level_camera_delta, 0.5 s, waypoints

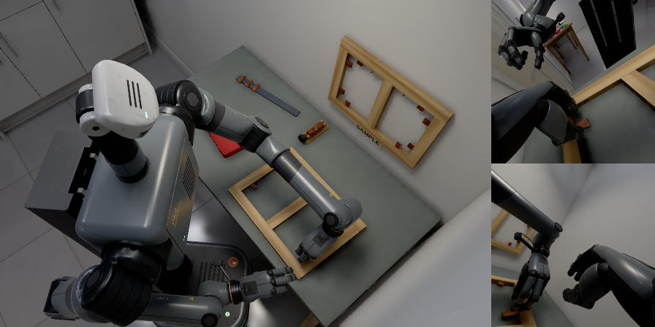R 61 1074 236, 77 57 27, 61 -79 -5, 25, tips 17 26 123, 25 67 124, 6 68 124, -13 40 67. L 148 1179 342, -2 100 2, 75 0 67, 31, tips 17 -23 124, 26 -71 124, 6 -71 125, -13 -40 66. Base. Camera 1226, -4 87 49, 100 5 0

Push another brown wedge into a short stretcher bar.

R499501501t499500500i500500500m500500500r500500500 L502498496498463499548t500524500i503477500m500477500r500501499 B500500500
